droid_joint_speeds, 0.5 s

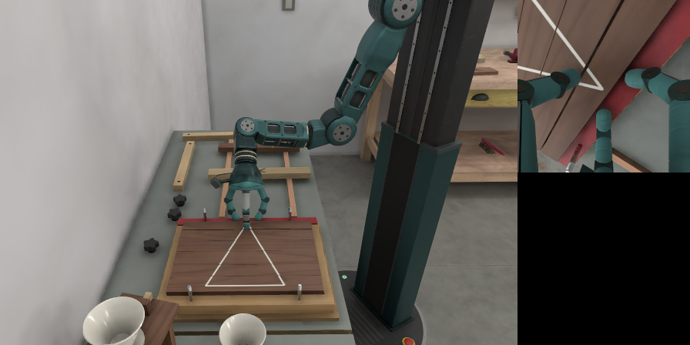R joints 21 13 84 54 -89 100, 491 -22 67, 11 23 -97, -45 -86 -26, 54, tips 0 -37 152, 30 17 152, -30 17 152. Torso joints 811. Base. Camera 867 758 739, -40 -76 -52, -88 47 -1

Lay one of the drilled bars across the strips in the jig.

[0.00, 0.00, 0.06, 0.00, -0.04, 0.05, 0.62, 0.000, 0.000, 0.000, 0.001, 0.002, 0.001, -0.002, 0.001, 0.001, 0.000, 0.000, 0.000, 0.000]
